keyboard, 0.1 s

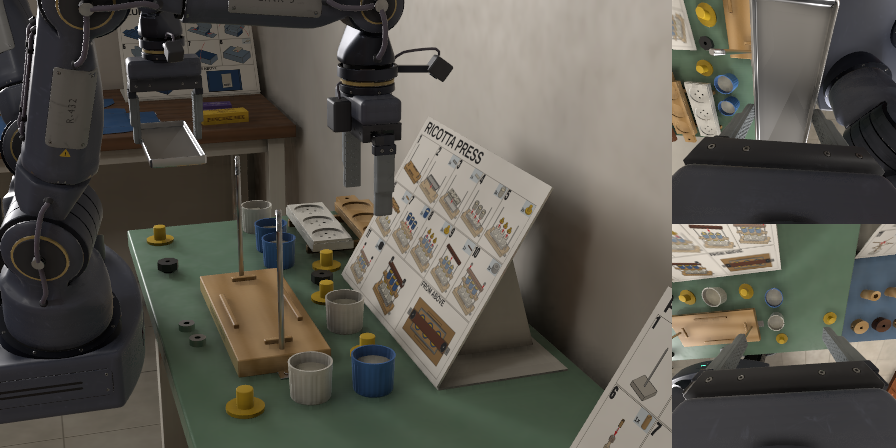R 35 362 1183, 0 100 0, 28 0 -96, 110. L -268 392 1593, 0 100 1, -96 1 -27, 83. Base. Camera 645, 0 32 95, 100 0 0

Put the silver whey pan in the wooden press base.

L> f13 s21 x11
